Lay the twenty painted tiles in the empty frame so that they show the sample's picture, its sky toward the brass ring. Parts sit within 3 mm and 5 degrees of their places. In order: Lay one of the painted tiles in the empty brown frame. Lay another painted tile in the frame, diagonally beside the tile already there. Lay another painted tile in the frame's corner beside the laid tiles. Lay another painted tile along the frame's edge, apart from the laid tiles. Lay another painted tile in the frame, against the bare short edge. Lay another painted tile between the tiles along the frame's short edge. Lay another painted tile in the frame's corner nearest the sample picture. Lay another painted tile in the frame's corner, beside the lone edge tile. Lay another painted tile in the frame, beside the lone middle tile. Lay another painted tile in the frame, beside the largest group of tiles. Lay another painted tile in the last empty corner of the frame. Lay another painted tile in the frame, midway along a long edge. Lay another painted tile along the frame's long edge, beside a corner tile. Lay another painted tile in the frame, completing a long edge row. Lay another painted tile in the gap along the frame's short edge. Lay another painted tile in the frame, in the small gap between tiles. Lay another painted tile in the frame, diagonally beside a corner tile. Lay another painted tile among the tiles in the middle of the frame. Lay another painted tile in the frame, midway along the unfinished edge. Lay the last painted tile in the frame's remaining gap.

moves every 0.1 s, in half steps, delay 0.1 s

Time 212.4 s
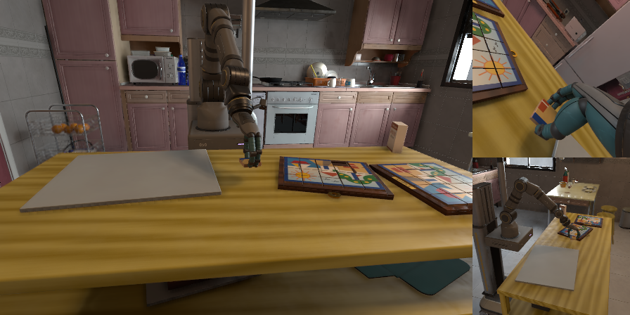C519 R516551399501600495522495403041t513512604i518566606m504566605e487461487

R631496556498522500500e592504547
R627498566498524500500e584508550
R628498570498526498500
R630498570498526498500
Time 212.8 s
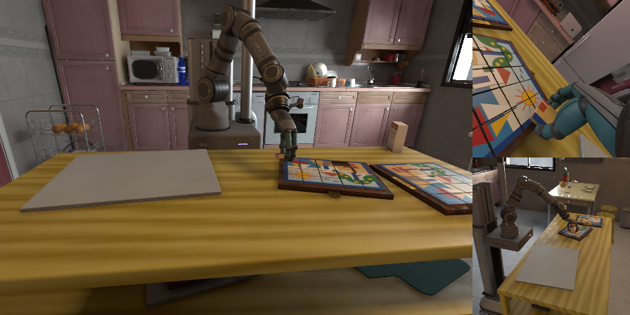C519 R539551410500600494507494400041t513512604i518566606m504566605e502462496

R633500562498526500500
R638502550498526500500
R631512538498524500500
R616522527498522498500
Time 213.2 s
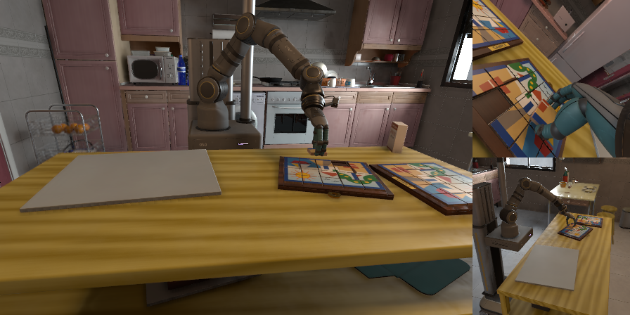C519 R567552421499600493489493401041t513512604i518566606m504566605e515469499

R590528519498516498500
R561526511500510500500
R535520505500506500500
R512516501
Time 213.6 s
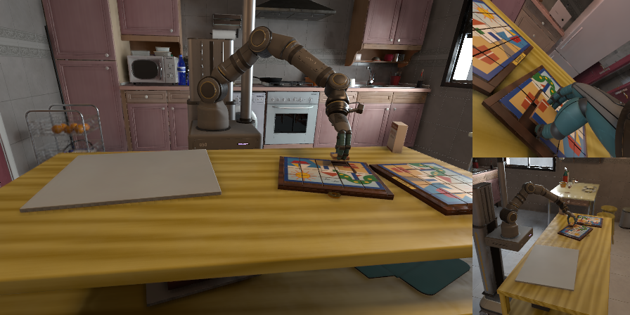C519 R578557423498600492482492402041t513512604i518566606m504566605e525478498

R502510500
hold
R498500498
hold
hold
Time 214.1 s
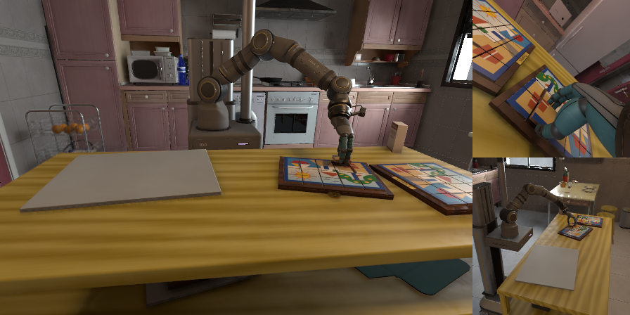C519 R578558423498600492482492402041t513512604i518566606m504566605e525479498

hold
hold
hold
R496498498
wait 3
R498500502498500500500
R498504502494500498500
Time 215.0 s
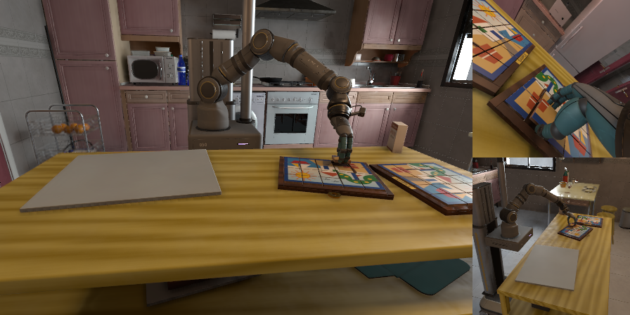C519 R578558423498600492482492402041t513512604i518566606m504566605e525479498

R498508502
R498510502
hold
hold
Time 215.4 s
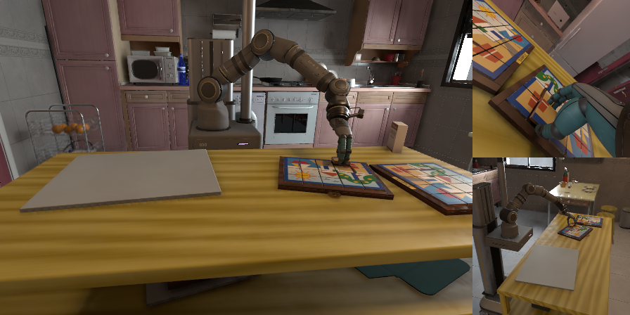C519 R578559424499599490482490402041t513512604i518566606m504566605e526479499

R498500498
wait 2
R500500500t500503500
R500502500500500502500t500501500i500499500m500499500
Rt500499500i500501500m500501500
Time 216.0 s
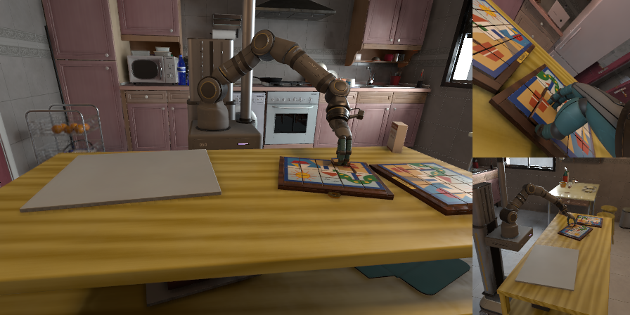C519 R578560424498599490482489402042t513512604i518566606m504566605e526480499

Rt500499500i500502500m500502500
R498498498t500498500i500502500m500503500
R498492498t500498500i500503500m500503500
R498480498t500494500i500507500m500506500
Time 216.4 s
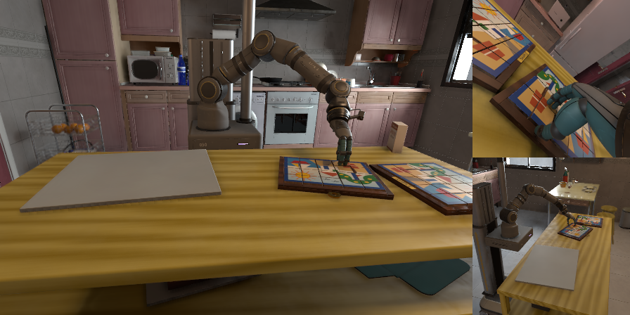C519 R578559424498599490482489402047t512510604i518569606m504569605e526480499

R496464500t500489500i500512500m500511500
R478436498508500497500t500485500i500515500m500515500
R462412497516500497500t500484499i500515499m500516500
R456412495518500497500
